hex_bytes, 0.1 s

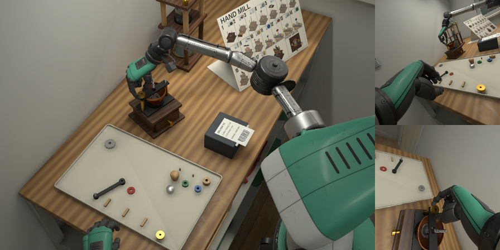R -163 985 932, -1 100 0, -95 -1 -30, 3, tips 3 33 125, 27 58 125, 6 43 70, -9 40 63, -22 39 56. L -201 1035 452, 13 83 54, 20 51 -84, 16, tips 15 -32 124, 21 -62 125, 4 -62 125, -13 -63 122, -28 -65 109. Base. Camera 2004, -1 78 63, 100 1 0

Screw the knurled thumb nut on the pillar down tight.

800800800800800800FFF8117FC7F4800800800800800800800800800800800800800800800800800800D60800800800800800800800800800800800800800800800800800800
